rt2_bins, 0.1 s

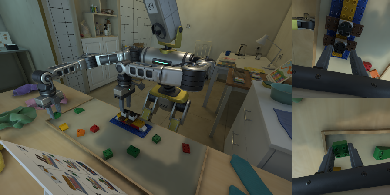R 548 -391 46, 0 0 -100, -98 -20 0, 31. L 358 -68 113, 1 0 -100, 100 2 1, 41. Base. Camera 802 303 493, -76 -43 -49, -51 86 5

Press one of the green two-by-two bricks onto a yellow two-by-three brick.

0 120 140 134 128 128 126 254 139 136 128 128 129 145 162 128 128 128
